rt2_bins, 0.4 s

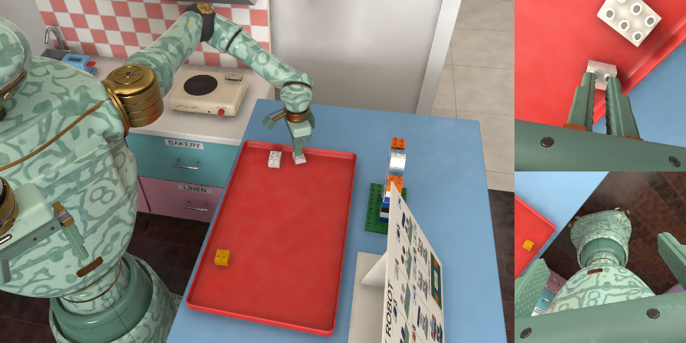R 404 -78 473, 0 0 -100, 0 -100 0, 110. L 163 622 51, 1 0 -100, -87 49 0, 12. Base. Camera 828 -48 964, -54 42 -73, 66 75 -6

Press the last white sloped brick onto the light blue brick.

0 128 128 128 128 128 128 0 128 127 119 128 128 128 226 128 128 128
